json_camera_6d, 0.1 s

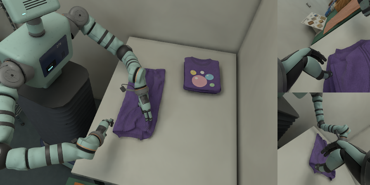R -141 166 1055, 15 30 94, 38 -90 22, 35, tips 12 15 104, 18 63 105, 3 64 105. L 31 111 1122, 6 69 72, -40 -65 65, 34, tips 12 -16 104, 18 -63 105, 3 -63 106. Base. Camera 1018, 0 -62 -79
{"right": {"position": [-0.141, 0.166, 1.055], "rotation": [-0.912, -0.324, 0.252, 0.381, -0.898, 0.222], "gripper": 0.035, "thumb": [0.012, 0.015, 0.104], "index": [0.018, 0.063, 0.105], "middle": [0.003, 0.064, 0.105]}, "left": {"position": [0.031, 0.111, 1.122], "rotation": [-0.915, 0.330, -0.233, -0.399, -0.646, 0.651], "gripper": 0.034, "thumb": [0.012, -0.016, 0.104], "index": [0.018, -0.063, 0.105], "middle": [0.003, -0.063, 0.106]}, "base": [0.000, 0.000, 0.000]}

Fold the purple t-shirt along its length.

{"right": {"position": [-0.141, 0.166, 1.054], "rotation": [-0.912, -0.324, 0.252, 0.381, -0.898, 0.221], "gripper": 0.036, "thumb": [0.012, 0.016, 0.104], "index": [0.018, 0.063, 0.105], "middle": [0.003, 0.063, 0.105]}, "left": {"position": [0.030, 0.122, 1.114], "rotation": [-0.940, 0.301, -0.161, -0.333, -0.702, 0.630], "gripper": 0.034, "thumb": [0.012, -0.016, 0.105], "index": [0.018, -0.063, 0.105], "middle": [0.004, -0.062, 0.105]}, "base": [0.000, 0.000, 0.000]}
